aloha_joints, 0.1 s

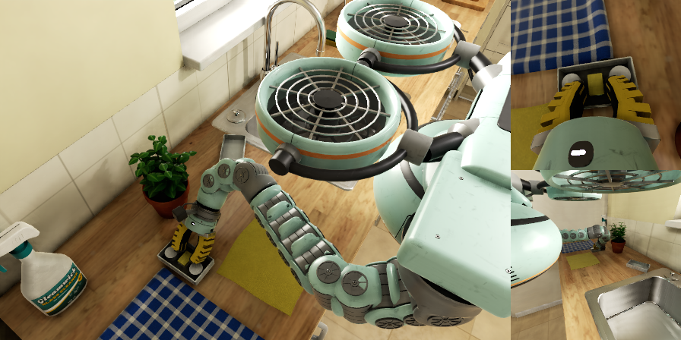R joints 61 25 27 5 59 -38 82, 337 -461 939, 71 1 -70, 0 -100 -1, 29. Torso joints 576. Camera 600 -97 1725, -55 -36 -76, -56 83 1
[1.069, 0.432, 0.478, 0.090, 1.024, -0.664, 1.436, 0.34, 0.576]

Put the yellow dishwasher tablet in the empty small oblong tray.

[1.069, 0.432, 0.478, 0.090, 1.024, -0.664, 1.436, 0.19, 0.576]
